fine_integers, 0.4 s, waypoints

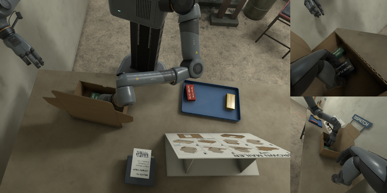R 506 -326 177, 7 17 -98, 39 90 19, 39, tips 17 19 123, 26 75 125, 6 75 124, -13 40 67. L 539 22 19, 0 0 -100, -14 99 0, 37, tips 18 -19 123, 26 -72 125, 6 -73 124, -14 -43 56. Base. Camera 839 282 921, -42 -11 -90, -34 94 5
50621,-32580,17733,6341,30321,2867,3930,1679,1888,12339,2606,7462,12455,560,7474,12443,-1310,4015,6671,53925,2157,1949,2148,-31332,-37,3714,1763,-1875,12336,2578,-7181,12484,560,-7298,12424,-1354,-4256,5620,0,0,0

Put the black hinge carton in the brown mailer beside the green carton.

50577,-32661,17806,6340,30320,2868,3922,1672,1869,12315,2613,7435,12456,560,7462,12442,-1325,3998,6596,53642,3588,7777,1669,-31335,-1118,3959,1753,-1678,12347,2577,-7259,12474,560,-7389,12420,-1343,-4260,5612,-3,1,-3
